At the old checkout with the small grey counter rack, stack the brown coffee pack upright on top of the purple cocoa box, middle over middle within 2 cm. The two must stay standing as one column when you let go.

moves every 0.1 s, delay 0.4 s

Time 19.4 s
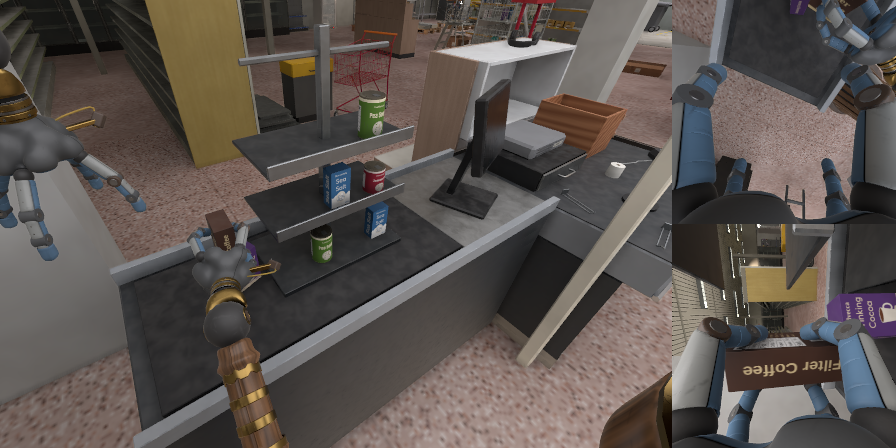C539 R425633407470511595435570472067t500456677i544500677m498542677r457502677e493663252 L375590369500600500597500523196t500610679i610500679m500390679r390500679e344533270

R499512511e483485503
R500508504e491491501
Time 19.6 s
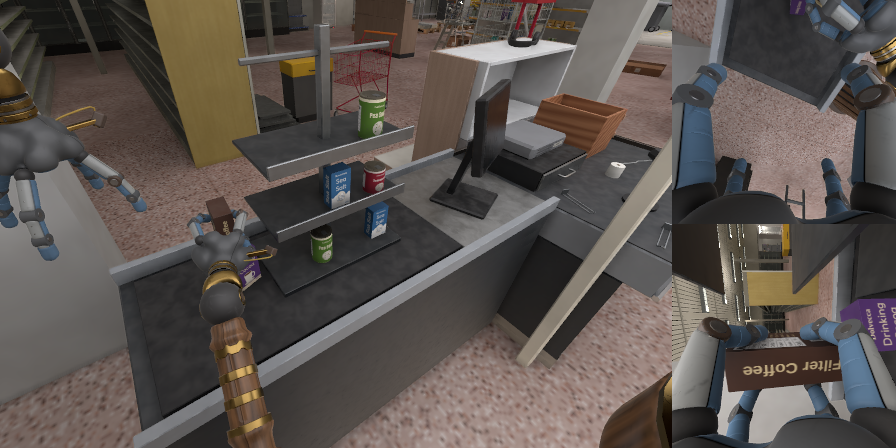C539 R424633414472511595435571473067t500456677i544500677m498542677r457502677e486658256 L376590369500600500597500523196t500610679i610500679m500390679r390500679e344533270

Re496496502
hold
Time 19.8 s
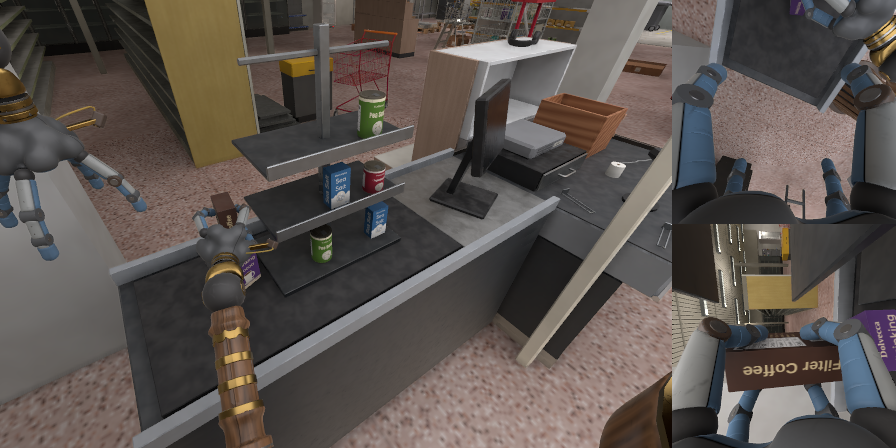C539 R424636419474511596434571474067t500456677i544500677m498542677r457502677e481653257 L376590368500600500597500523196t500610679i610500679m500390679r390500679e343533270

hold
R501499499
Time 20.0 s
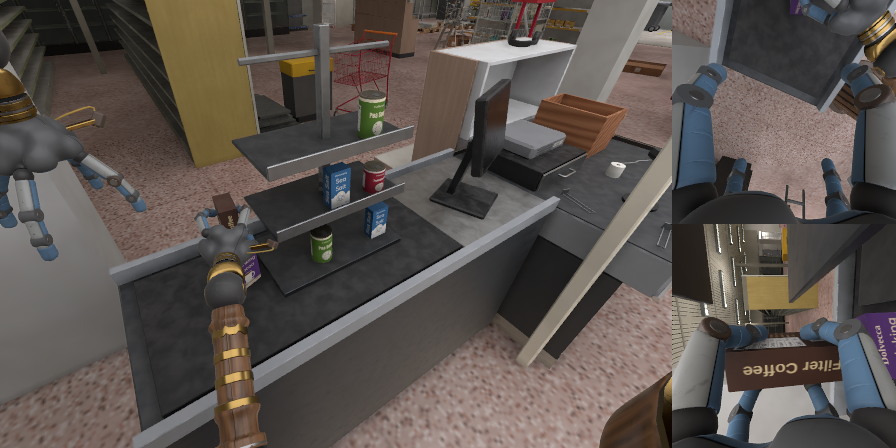C539 R424638421473510596434571474067t500456677i544500677m498542677r457502677e479652257 L375590368500600500597500523196t500610679i610500679m500390679r390500679e344533270

hold
R502501499
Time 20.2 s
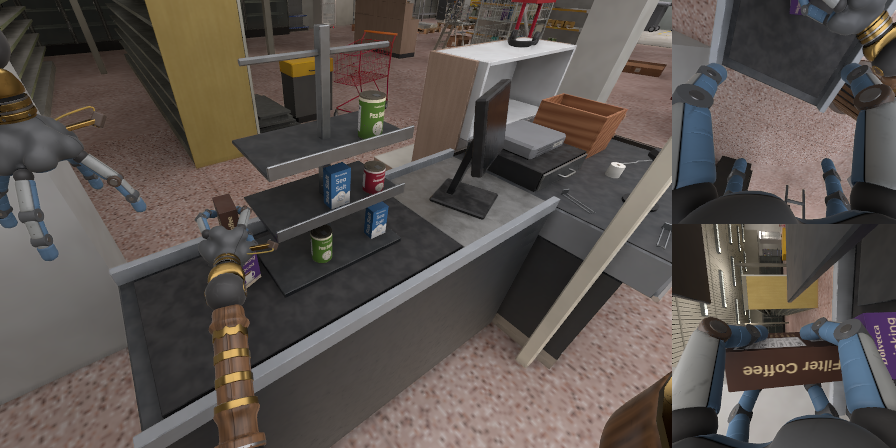C539 R424638421473511596434571474067t500456677i544500677m498542677r457502677e479652257 L375590368500600500597500523196t500610679i610500679m500390679r390500679e343533270

R503507499499500500500i484507495m509487495r513494495
R503513500499500499500
R503513500499500499500
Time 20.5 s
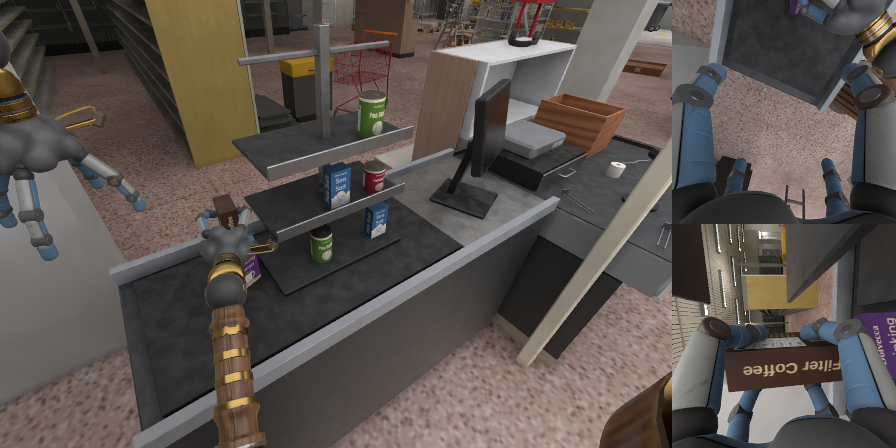C539 R423638421473511596434570474067t500456677i544500677m498542677r457502677e479652257 L375590368500600500597500523196t500610679i610500679m500390679r390500679e343533270

R502510499
R501507498
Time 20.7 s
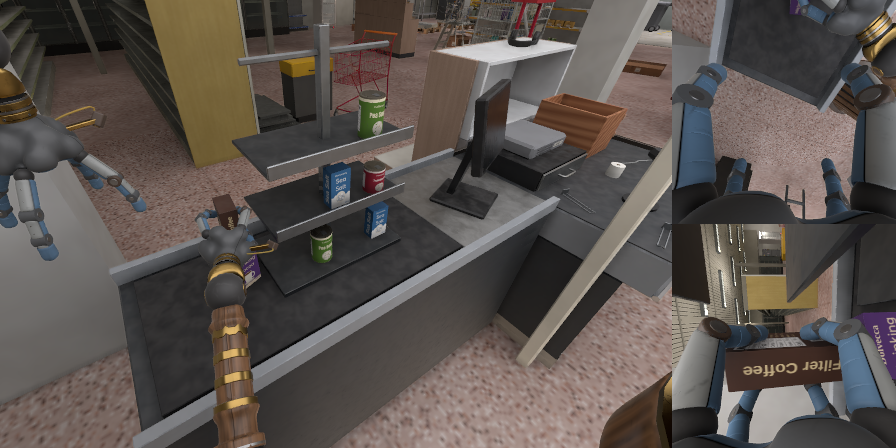C539 R424639421473511596434570474067t500456677i544500677m498542677r457502677e479652257 L375590368500600500597500523196t500610679i610500679m500390679r390500679e344533270

R502505499
R502503499
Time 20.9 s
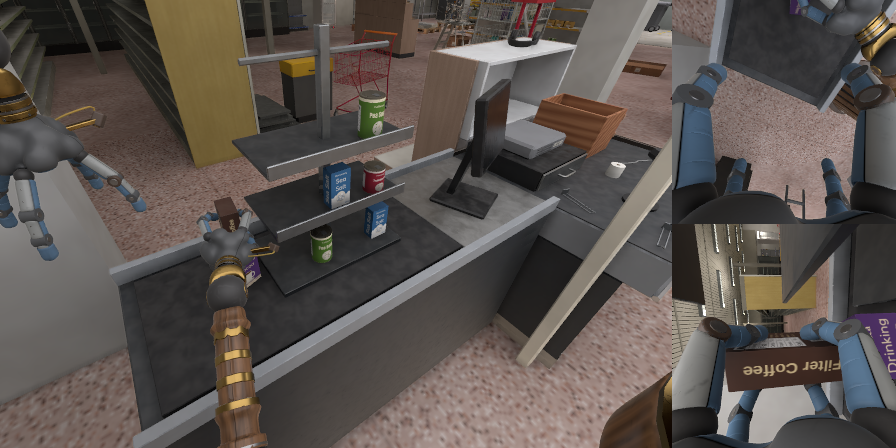C539 R424642421474512596435571473067t500456677i545500678m498542678r457502677e480653257 L375590368500600500597500523196t500610679i610500679m500390679r390500679e343533270

hold
hold
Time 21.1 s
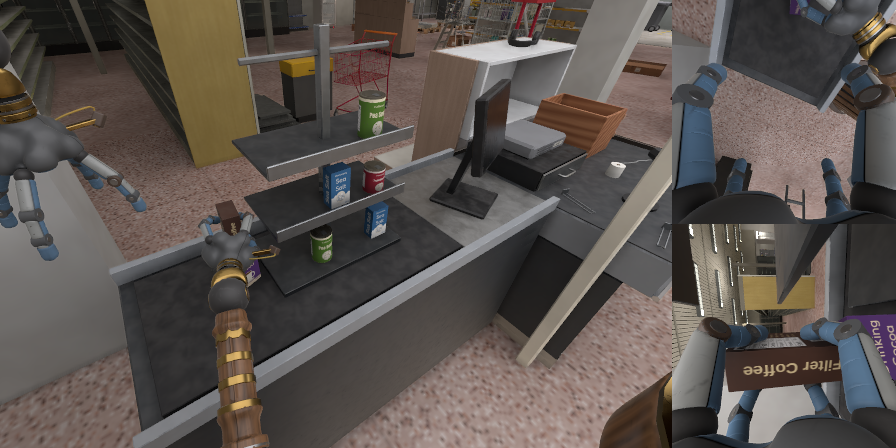C539 R424644421474512596435571473067t500456677i545500678m498542678r457502677e480653257 L375590368500600500597500523196t500610679i610500679m500390679r390500679e343533270

Rt500505499i485504495m504488496r511496496
Rt500502499i493503498m504494498r505498498
